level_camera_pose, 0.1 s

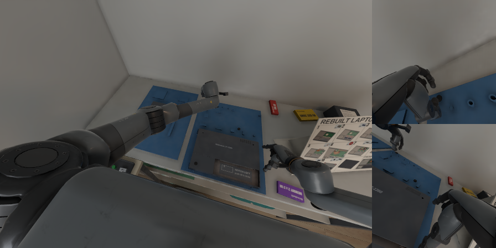R 383 580 191, -11 99 6, 37 -2 93, 69, tips 17 -13 122, 29 101 125, 6 44 75, -13 40 67. L 142 611 604, 2 100 6, 2 6 -100, 12, tips 17 -27 108, 26 -66 109, 6 -43 75, -13 -40 66. Base. Head 15 57. Camera 641, 0 84 55, 100 0 0
R596645298489599506537498593069t500500500i500500500m500500500r500500500 L536653401502600506502506400012t500500500i500500500m500500500r500500500 B500500500 E500500

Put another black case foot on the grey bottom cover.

Ri500504498 L535654401502600506502506400012i500501500 E501500
